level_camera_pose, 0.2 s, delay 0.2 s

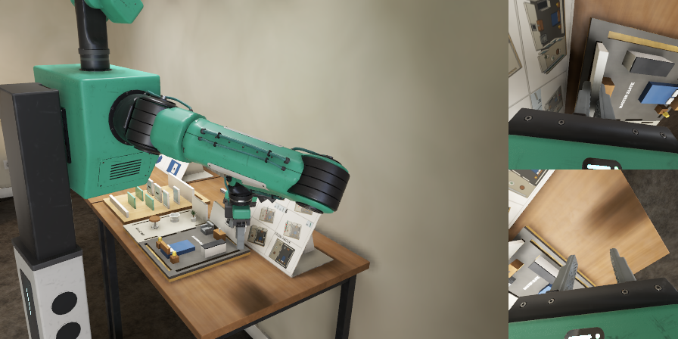R -22 603 1093, 0 100 1, 9 1 -100, 52. L -48 673 1332, -22 98 -4, -77 -19 -60, 9. Base. Camera 757, 1 33 94, 100 -3 0
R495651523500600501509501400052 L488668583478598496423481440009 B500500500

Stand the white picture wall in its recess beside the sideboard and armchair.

R494651523500600500509500400052 L489670583479598498422482439000
